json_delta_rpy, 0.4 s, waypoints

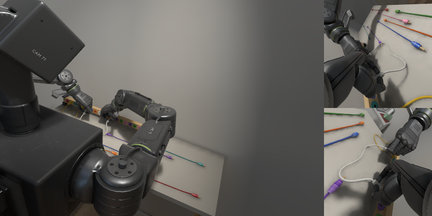R 571 136 33, 17 0 -98, 0 100 0, 2, tips 15 27 91, 15 47 92, 6 37 55, -8 35 48, -18 35 44. L 545 251 51, 23 1 -97, -3 100 0, 2, tips 15 -28 91, 16 -47 91, 6 -37 55, -8 -35 49, -18 -34 45. Base. Camera -172 -333 647, 84 23 -50, 35 -92 16

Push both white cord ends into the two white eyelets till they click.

{"right": {"position": {"x": 7.0, "y": 0.1, "z": -1.9}, "rotation": {"roll": 0.4, "pitch": 0.1, "yaw": 0.0}, "grip": 0.01, "thumb": {"thumb_x": 0.4, "thumb_y": 3.1, "thumb_z": -1.3}, "index": {"index_x": 1.0, "index_y": -4.0, "index_z": -2.7}, "middle": {"middle_x": 0.0, "middle_y": 0.0, "middle_z": 0.2}, "ring": {"ring_x": -0.1, "ring_y": 0.2, "ring_z": -0.3}, "little": {"little_x": 0.7, "little_y": 0.0, "little_z": -0.5}}, "left": {"grip": 0.00, "thumb": {"thumb_x": 0.1, "thumb_y": -3.2, "thumb_z": -1.2}, "index": {"index_x": 0.7, "index_y": 4.0, "index_z": -2.2}, "middle": {"middle_x": 0.0, "middle_y": 0.0, "middle_z": 0.1}, "ring": {"ring_x": -0.1, "ring_y": 0.0, "ring_z": 0.0}, "little": {"little_x": 0.4, "little_y": 0.0, "little_z": 0.1}}, "base": {"forward": 0.0, "left": 0.1, "turn_left": 0.0}}
